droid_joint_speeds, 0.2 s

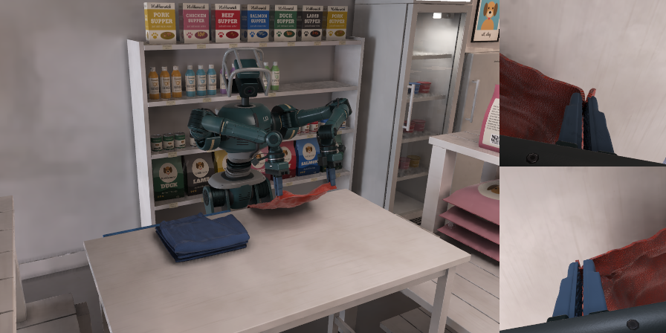R joints 115 25 -116 86 -77 71 -34, 556 -119 1068, 23 0 -97, -97 1 -23, 4. L joints 113 26 -113 84 -80 73 -36, 564 128 1069, 25 0 -97, 97 -1 25, 4. Torso joints 430. Base. Camera 1918 -964 1723, -84 44 -33, 46 89 1

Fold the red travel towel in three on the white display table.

[-0.22, -0.12, -0.04, -0.31, -0.20, -0.24, -0.11, 1.00, -0.19, -0.16, -0.05, -0.32, -0.21, -0.21, -0.07, 1.00, 0.000, 0.000, 0.000, 0.00]
